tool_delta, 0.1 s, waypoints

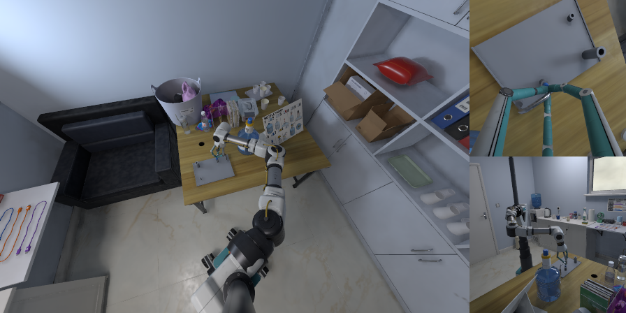R -141 1036 658, -24 97 -8, -72 -12 69, 3, tips 0 -5 198, 6 2 199, -10 6 199. Base. Head -43 57. Camera 1125, 0 85 53, 100 0 0

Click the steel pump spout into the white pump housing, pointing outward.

R497500451500497518515t500516493i477489490m524486489 B500500500
